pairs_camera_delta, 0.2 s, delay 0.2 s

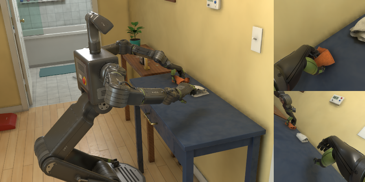R 259 31 1617, 43 50 75, 44 -84 31, 38, tips 15 20 124, 21 73 126, 4 73 125, -13 74 122, -28 76 109. L 278 -74 2088, 19 89 42, -91 32 -27, 39, tips 16 -24 125, 21 -80 125, 4 -77 125, -13 -69 122, -27 -90 109. Base. Camera 896, -5 -92 -38

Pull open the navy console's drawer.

R: position x=+0 y=+0 z=+0 grip=+1 thumb thumb_x=+0 thumb_y=-1 thumb_z=+0 index index_x=+0 index_y=+0 index_z=+0 middle middle_x=+0 middle_y=+1 middle_z=+0 ring ring_x=+0 ring_y=+0 ring_z=+0 little little_x=+0 little_y=+0 little_z=+0 | L: position x=-1 y=+4 z=+2 rotation rx=-0.3 ry=-0.4 rz=+0.7 grip=-8 thumb thumb_x=-1 thumb_y=-8 thumb_z=-1 index index_x=+0 index_y=+1 index_z=+0 middle middle_x=+0 middle_y=-1 middle_z=+0 ring ring_x=+1 ring_y=+2 ring_z=-1 little little_x=+0 little_y=+0 little_z=+0 | base forward=+0 left=+0 turn_left=+0.0
